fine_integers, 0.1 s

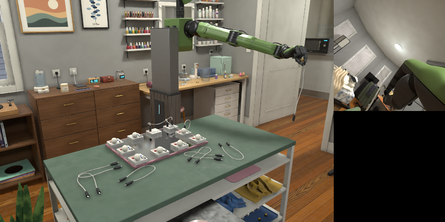R 80 -954 1241, -47 -65 -59, -20 -57 79, 1, tips 14 35 124, 16 58 125, 6 44 66, -10 42 58. Base. Camera -1337 -1624 1415, 58 76 -29, 79 -61 -2
7996,-95447,124083,21824,-5075,-4418,78,1394,3522,12437,1584,5753,12545,637,4446,6618,-978,4164,5841,0,0,0

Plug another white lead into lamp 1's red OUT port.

7869,-95452,124097,21826,-5079,-4401,0,1455,4125,12262,1718,5260,12419,629,4451,6550,-977,4211,5806,1066,1,13
